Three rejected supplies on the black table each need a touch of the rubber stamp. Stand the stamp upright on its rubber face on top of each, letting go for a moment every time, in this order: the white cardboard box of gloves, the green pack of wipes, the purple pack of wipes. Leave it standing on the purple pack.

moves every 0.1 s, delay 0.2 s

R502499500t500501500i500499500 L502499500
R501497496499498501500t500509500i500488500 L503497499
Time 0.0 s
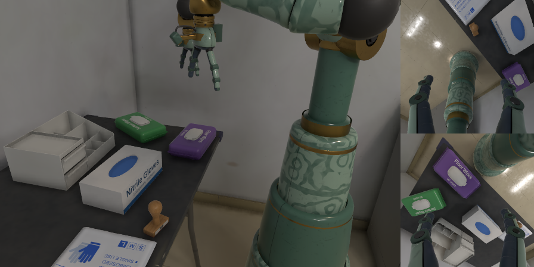C526 R493560478500600500550500414083t500451596i500549597e524487524 L502544396500600500450500586083t500550596i500451597e558509367

R500494490498495502500t500512502i500490503 L504494497
R498490479497492502500t500523503i500466501 L506490495
R495485468496491503500t500501499i500498499 L507488494
R493481459496490503500t500496498i500505497 L508486494
R493478455495488503500t500493497i500511497 L508485493
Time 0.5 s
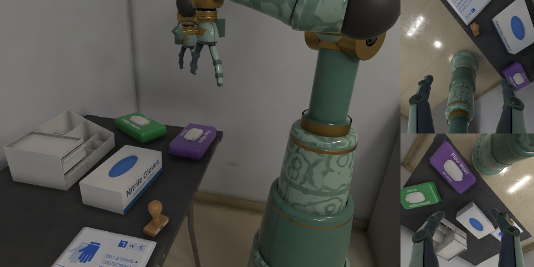C526 R492557471498600496558498418050t500468599i500528600e524488523 L503541395500600500450500586083t500550596i500451597e558509366

R492477453494487504500t500502500i500497499 L509483492
R492478453494487504500t500522499i500467494 L510482492
R492478453494487504500t500501500i500502500 L510481492
R492478453494486505500t500495499 L510481491e501492488
R493478453494486505500i500518500 L510481491e501487484
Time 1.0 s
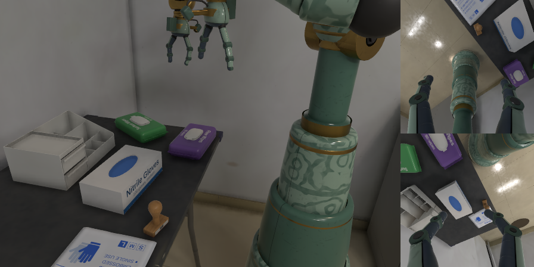C526 R487546447494599485575495434037t500473597i500520597e519500511 L508532391500600500450500586083t500550596i500451597e560508362

R493477453494486504500 L511481491e501485484
R492477453494486504500 L511480492e501484484
R492478453494486504500 L510481492e501483484
R492479454494487504500i500501500 L510482492e502483485
R493479456495487504500 L509483493e502483485
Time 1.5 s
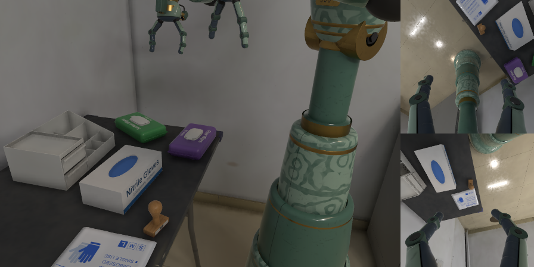C526 R482534420492596472590495457063t500463597i500537597e509506492 L512522387500600500450500586083t500550596i500451597e561501354

R494481462495488504500 L509484494e502482486
R495485469495489504500 L508486494e502482488
R497489478496491503500 L507488495e502485490
R499492487496492502500 L506490496e502488492
R500495493497495502500 L504493498e501492495
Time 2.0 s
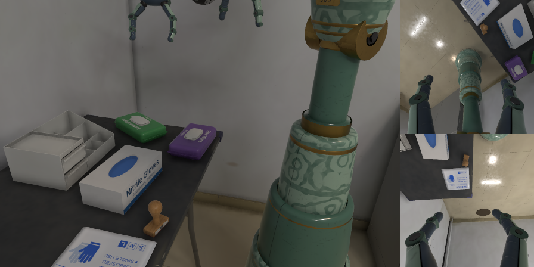C526 R478524399493592461598499479064t500463596i500537597e503504473 L516514383500600500450500586083t500550596i500451597e563492346

L503496500
hold
R501500501500500500500
hold
hold
hold
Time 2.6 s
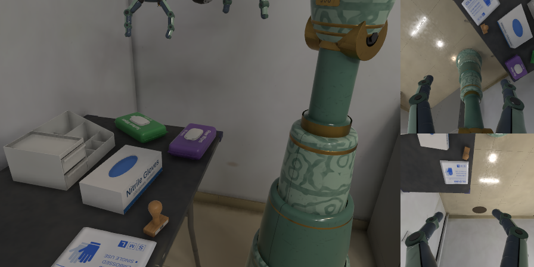C526 R477523396493591458599500485064t500463596i500537597e502504470 L517512382500600500450500586083t500550596i500451597e564488344

R502499501
R503498501 L502499501
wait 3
R501501501 L501500500
R501503501e499503499 L501503500e500506501
R501507501e498506499 L502507501e499511502
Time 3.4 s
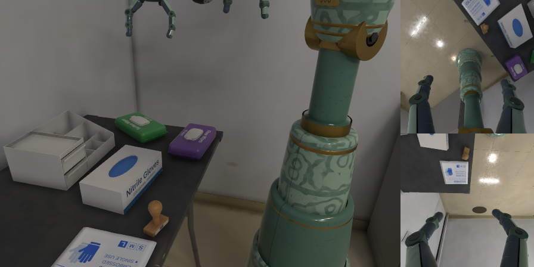C526 R478523397493591458599500485064t500463596i500537597e502504471 L518512382500600500450500586083t500550596i500451597e563488344

R502510500e498509499 L502510501e499515502
R502513500e498512499 L501514500e499518502
R501517500e498515499 L501518500e499522502
R501521500e498518500 L501520500e499524502
R501523500e499520500 L502523501e500525502
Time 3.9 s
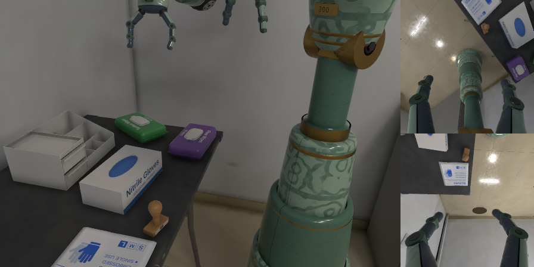C526 R478529397493591458599500485064t500463596i500537597e502508471 L518518382500600500450500586083t500550596i500451597e563495344

R502523501e499520500 L502524501e500525501
R502522501e499520500 L501522500e500524501
R501520500e498519499 L501520500e499523501
R501520500e498519499 L501520501e499523501
R501520501e499520499 L501521501e499523501
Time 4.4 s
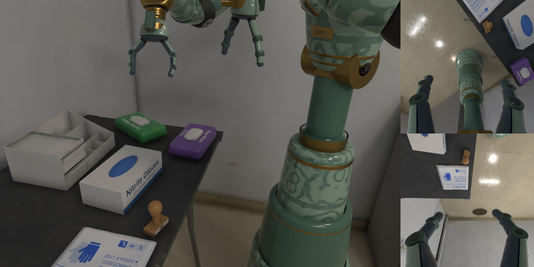C526 R478542397493591458599500485064t500463596i500537597e501519472 L518530382500600500450500586083t500550596i500451597e564508345

R501519501e499519499 L502519500e499521500
R501518500e498518498 L502517500e499520500
R502519500e498519498 L501519500e499520500
R502519501e498520499 L501520501e499520500
R501519501e498519499 L501519500e498520499
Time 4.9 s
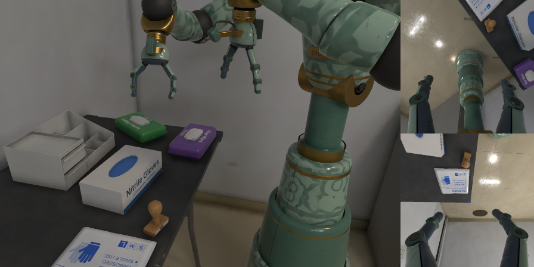C526 R477553397493591458599500485064t500463596i500537597e500529472 L518541382500600500450500586083t500550596i500451597e563520345

R501520500e498520498 L501520500e499520499
R501520500e498520498 L501520500e499520499
R501519500e498520498 L502519501e498520499
R501520501e498520499 L502520501e498521499
R501520501e498520499 L501520500e498521499
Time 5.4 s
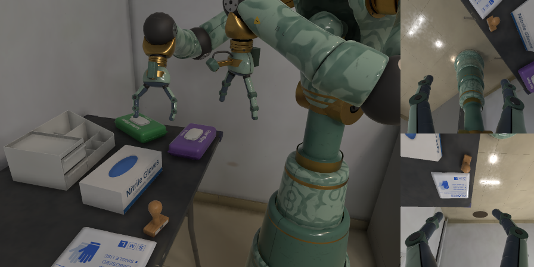C526 R477564397493591458599500485064t500463596i500537597e500540473 L518553382500600500450500586083t500550596i500451597e563532345

R501520500e498521499 L501520500e499521499
R501519500e498521498 L501520500e498521499
R501520501e498521499 L501521500e498521499
R501521501e498521499 L501521500e499521499
R502522500e498521499 L502521501e499521499
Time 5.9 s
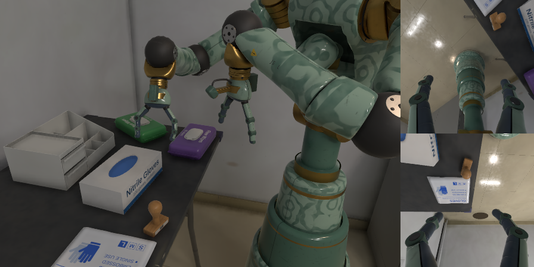C526 R477575397493591458599500485064t500463596i500537597e499552473 L518564382500600500450500586083t500550596i500451597e562543344

R502521500e498521499 L502521501e499521499
R501518500e498520498 L501519500e498520499
R501518500e497519498 L501518500e498519499
R501519500e497519499 L501518500e498520499
R501520501e498520499 L501520500e498520499
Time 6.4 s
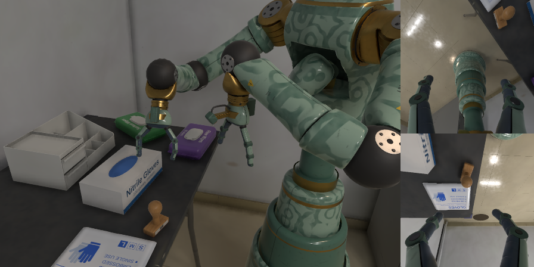C526 R477587397493591458599500485064t500463596i500537597e498563473 L518576382500600500450500586083t500550596i500451597e562555344

R501519501e498520499 L501520501e498520498
R501518500e497520499 L501519500e498520498
R501520500e497520499 L501519500e498521498
R502520501e497520499 L501520500e498521498
R502518501e497520499 L501519501e497520498
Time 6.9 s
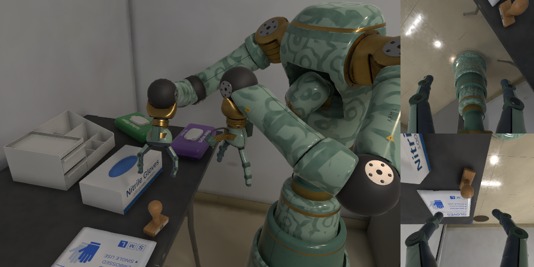C526 R477598397493591458599500485064t500463596i500537597e497574473 L518587382500600500450500586083t500550596i500451597e561566343

R501516500e496519498 L501516501e496519498
R501513500e496517498 L501513500e496517498
R501509500e497512499 L502509500e498513499
R501505500e498506499 L502506500e499507499
hold
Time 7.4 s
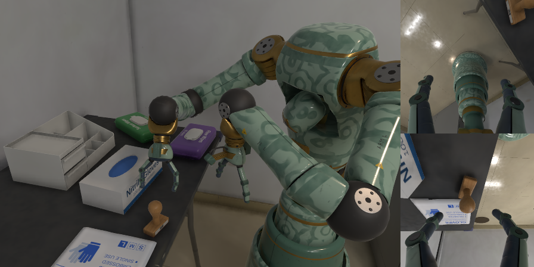C526 R478607397493591458599500485064t500463596i500537597e495585474 L518596382500600500450500586083t500550596i500451597e559577342

hold
hold
L501500501
hold
hold
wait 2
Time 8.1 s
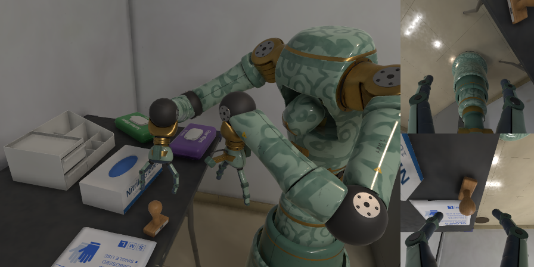C526 R478608397493591458599500485064t500463596i500537597e494586474 L518597382500600500450500586083t500550596i500451597e559578341

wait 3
R500504499t500505500i500495500
R500510496t500512500i500488500
R500517493i500488500
R499522490i500495500
R498522490t500503500i500495500
R499519491t500503500i500483497
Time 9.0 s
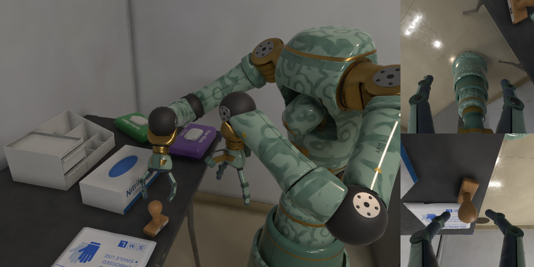C526 R477614394494591458599500485043t500473597i500527597e495588472 L518597382500600500450500586083t500550596i500451597e559578341

R500514494t500497500i500497500
R501508496t500501500
R501503499
Rt500502500
hold
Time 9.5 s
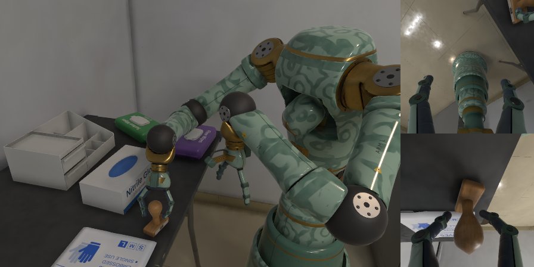C526 R476622390494591458599500485036t500475597i500522597e497591469 L518597382500600500450500586083t500550596i500451597e559578341

hold
Rt500505500i500495500
hold
Rt500505500i500495500
Rt500506500i500495500
Rt500506500i500495500
Rt500506500i500495500
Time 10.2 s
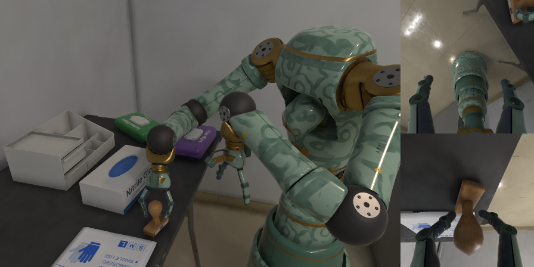C526 R476622391493591458599500485028t500481597i500519597e497591469 L518597382500600500450500586083t500550596i500451597e559578341

Rt500506500i500495500
Rt500506500i500495500
Rt500506500i500495500
Rt500503498i500495498
Rt500507496i500488495
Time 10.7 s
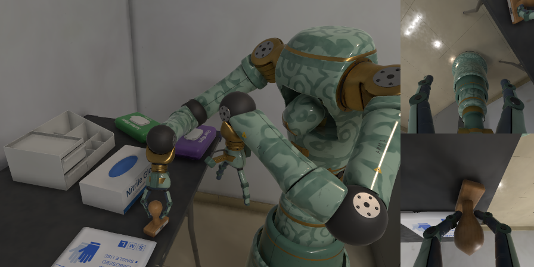C526 R476622391493591458599500485013t500489597i500513597e497591469 L518597382500600500450500586083t500550596i500451597e559578341

Rt500510494i500483491
R501495500t500511495i500483492
R501488500t500511495
R501476501
R500462503
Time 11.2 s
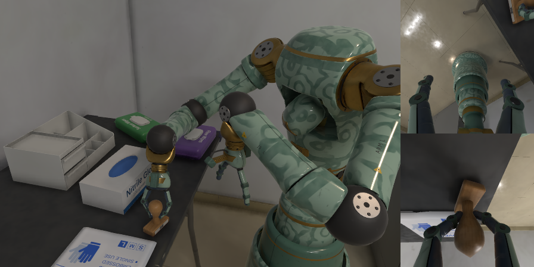C526 R476621390493591458599500485010t500490596i500511596e497591469 L518597382500600500450500586083t500550596i500451597e559578341

R497455511
R494456523
R490465535
R486479545
R484491551500499500500
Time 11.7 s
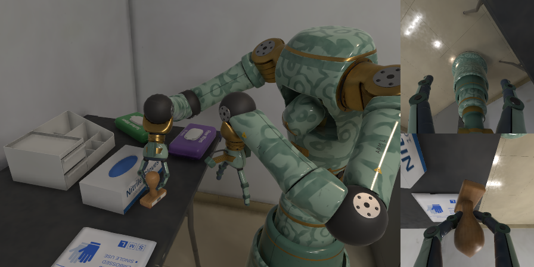C526 R475603396493591458599500485010t500490596i500511596e492583472 L518597382500600500450500586083t500550596i500451597e559578341

R483497552
R483499552
R484499552
R484499552
R484501550
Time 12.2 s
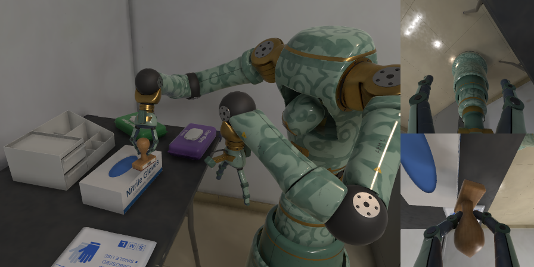C526 R465597422494591458599500486010t500490596i500511596e496576494 L518597382500600500450500586083t500550596i500451597e559578341

R487503544
R490506535
R493508524
R497510513
R500507505
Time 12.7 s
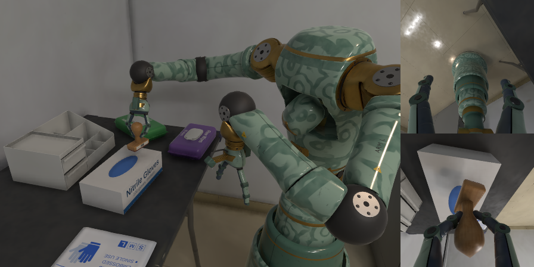C526 R457599447494591458599500486010t500490596i500511596e504567510 L518597382500600500450500586083t500550596i500451597e559578341

R501503501
R501500500
hold
hold
hold
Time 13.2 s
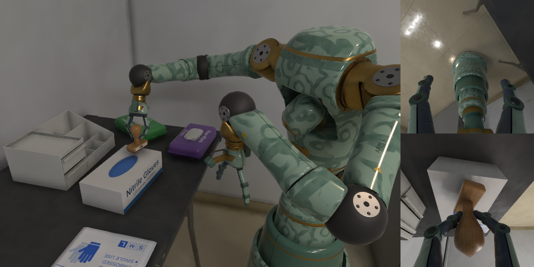C526 R456602451494591458599500485010t500490596i500511596e505567512 L518597382500600500450500586083t500550596i500451597e559578341

hold
R502498499
hold
R501499499
R501499499
hold
R502499500
R502504500
R501508500
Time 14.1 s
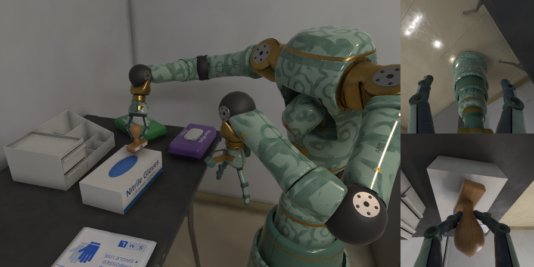C526 R456602450494591458599500486010t500490596i500511596e505567512 L518597382500600500450500586083t500550596i500451597e559578341

R501509500
R502507500
R502503500
hold
hold
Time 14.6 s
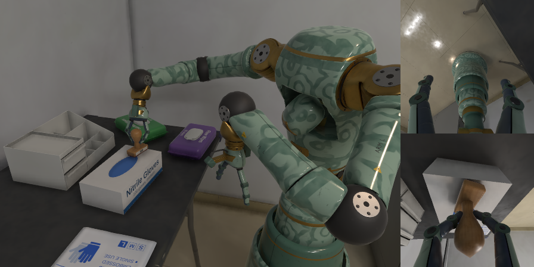C526 R456606450494591458599500485010t500490596i500511596e505568511 L518597382500600500450500586083t500550596i500451597e559578341

Rt500506498i500492497
Rt500499500i500499500
Rt500498500i500502500
Rt500496500i500504500
Rt500489500i500511500
Rt500489500
Ri500506500
Rt500497500
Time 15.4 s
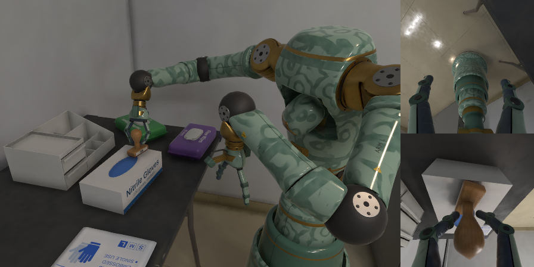C526 R456606450494591458599500485025t500482596i500518597e505568511 L518597382500600500450500586083t500550596i500451597e559578341

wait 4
Rt500505500i500495500
hold
Rt500505500i500495500
Rt500505500i500495500
Rt500505500i500495500
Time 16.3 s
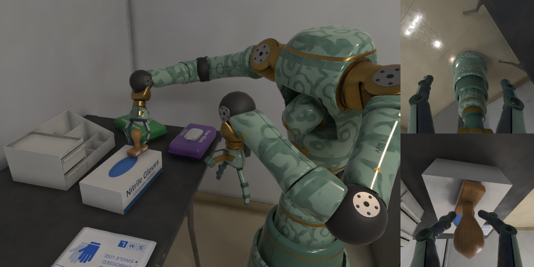C526 R456606450494591458599500485026t500481596i500518597e505568511 L518597382500600500450500586083t500550596i500451597e559578341

Rt500505500i500495500
Rt500505500i500495500
Rt500505500i500495500
Rt500505500i500495500
Rt500503498i500495498
